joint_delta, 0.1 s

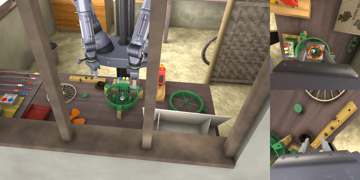R joints -34 37 -28 140 -18 11 73, 283 -160 92, 0 0 -100, -70 -71 0, 41. L joints -32 35 -24 106 -9 46 111, 438 131 184, 0 0 -100, 100 3 0, 56. Torso joints 578. Base. Camera 1463 226 1085, -73 -7 -68, -10 99 1

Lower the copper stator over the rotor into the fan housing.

R500500500500500499500500 L443506510471510542547487 B500500500
